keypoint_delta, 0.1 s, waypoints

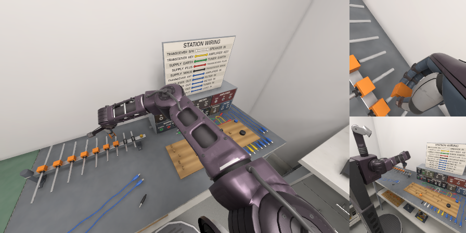R -327 469 384, 0 100 0, -70 0 72, 18, tips 11 23 104, 20 53 106, 5 54 106, -9 36 47, -18 35 43. Base. Head -28 42. Camera 1455, 0 67 74, 100 0 0

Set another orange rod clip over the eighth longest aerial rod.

R501500501489500510510500489t501509498i499496499m500495498r501499501l501499501 B488552434 E501500
